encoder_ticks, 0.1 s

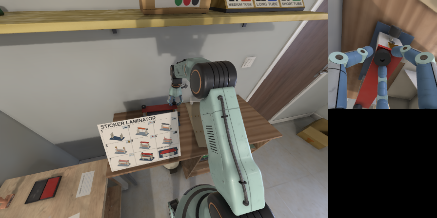R joints 5 41 72 0 61 -170, 605 -50 156, 0 -1 -100, -97 25 0, 38, tips 0 -27 147, 23 13 146, -24 14 147. Torso joints 312. Base. Camera 47 188 715, 67 -19 -72, -27 -96 0
2100,2519,2872,2047,2743,117,38,0,-27,147,23,13,146,-24,14,147,312,0,0,2048

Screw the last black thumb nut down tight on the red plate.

2101,2518,2874,2047,2742,116,24,0,-16,147,14,8,147,-14,8,147,312,0,0,2048
